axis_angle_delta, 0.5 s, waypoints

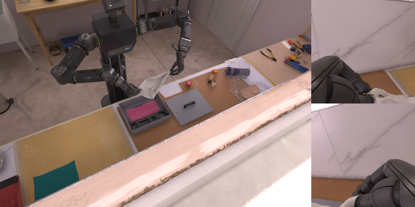R 561 -67 354, 7 79 -61, 100 -9 0, 0, tips 13 36 105, 20 43 106, 4 41 106, -11 38 102, -23 40 92. L 553 171 381, -3 -70 -71, -100 4 0, 0, tips 12 -32 105, 19 -43 106, 3 -41 106, -11 -38 102, -23 -40 92. Base. Camera 1190 -386 1248, -46 33 -83, 50 86 7

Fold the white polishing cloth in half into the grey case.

right position: 0.0 -0.1 3.0; rotation: -0.99 0.05 0.11 17.4; thumb: 0.1 1.5 -0.5; index: -0.2 -0.9 -0.3; middle: 0.0 -0.5 -0.3; ring: 0.0 0.0 0.0; little: 0.0 0.0 0.0
left position: -0.2 0.1 -4.5; rotation: -0.99 0.02 0.14 16.1; thumb: 0.2 -1.4 -0.5; index: -0.2 0.8 -0.3; middle: 0.1 0.4 -0.2; ring: 0.0 0.0 0.0; little: 0.0 0.0 0.0
base: 0.0 0.0 0.0
